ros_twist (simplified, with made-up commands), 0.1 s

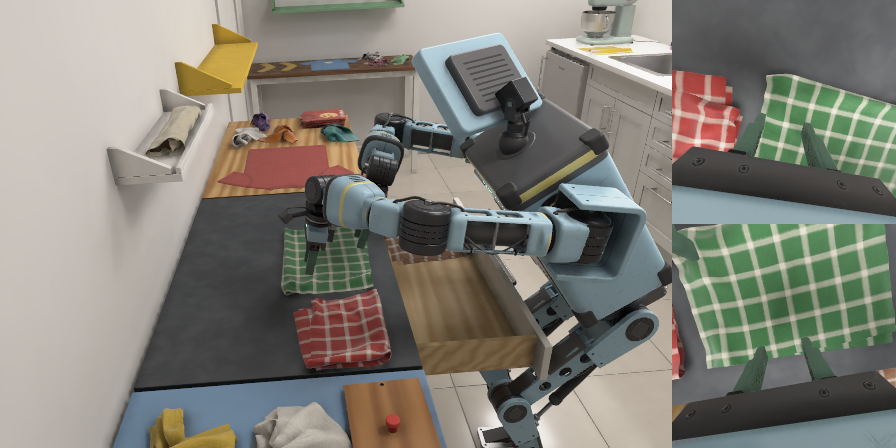R 507 -98 867, 29 -3 -96, 2 -100 4, 48. L 649 19 870, 23 0 -97, 2 -100 0, 50. Base. Camera 629 1204 1600, -4 -88 -46, -100 7 -4

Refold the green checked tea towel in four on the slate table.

right_twist: {linear: {x: 0.015, y: 0.202, z: -0.004}, angular: {x: 0.05, y: 0.10, z: -0.07}}
right_gripper: {position: 0.053}
left_twist: {linear: {x: 0.080, y: 0.023, z: -0.012}, angular: {x: -0.01, y: -0.01, z: -0.06}}
left_gripper: {position: 0.053}
cmd_vel: {linear: {x: 0.000, y: 0.000}, angular: {z: 0.00}}
